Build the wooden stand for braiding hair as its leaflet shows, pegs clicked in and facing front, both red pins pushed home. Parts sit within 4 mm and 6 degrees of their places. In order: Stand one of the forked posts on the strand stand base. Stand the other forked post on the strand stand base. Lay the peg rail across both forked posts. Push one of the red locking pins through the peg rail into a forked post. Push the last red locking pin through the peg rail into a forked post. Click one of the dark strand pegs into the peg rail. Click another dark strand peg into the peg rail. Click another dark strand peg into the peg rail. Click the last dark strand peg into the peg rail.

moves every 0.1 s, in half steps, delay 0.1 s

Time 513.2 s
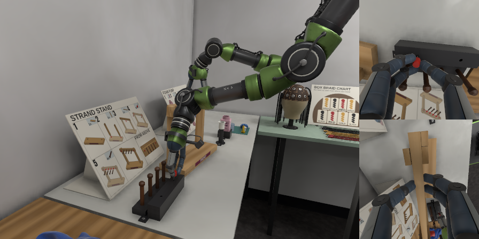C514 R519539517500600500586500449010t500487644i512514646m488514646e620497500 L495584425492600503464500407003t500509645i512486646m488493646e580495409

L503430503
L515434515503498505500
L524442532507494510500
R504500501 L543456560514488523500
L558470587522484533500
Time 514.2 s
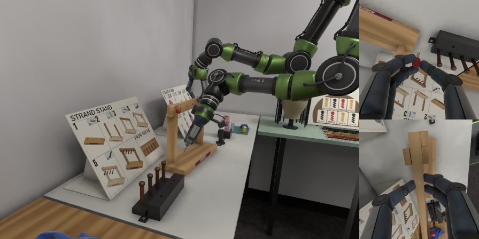C514 R519539517500600500586500449010t500487644i512514646m488514646e620497500 L512566454454586522478513403003t500509645i512486646m488493646e608503402

L593474643556484558500
L596470639561486557500
L599464636563488555500t500493497i500509496m500503499
L599458634566490554500
L597452634567492550500
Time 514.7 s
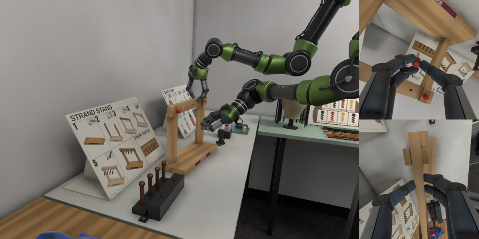C514 R519539517500600500586500449010t500487644i512514646m488514646e620497500 L528560480423551540479539410002t500509645i512486646m488493646e614504400

L588446629566496546500
L578442622563498541500
L555446605553498532500
L534454585541498524500t500494498i500508497m500501500
L513468558527500514500t500496498i500507497
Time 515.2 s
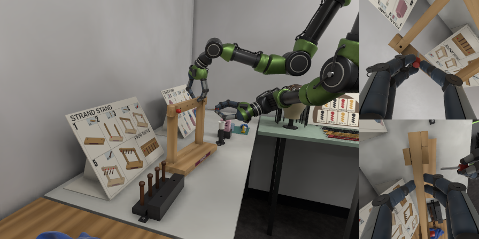C514 R519539517500600500586500449010t500487644i512514646m488514646e620496500 L545547509412500548465567435002t500509645i512486646m488493646e614501417

L500482535
L495492517i500507498m500501500
L496496505
hold
hold
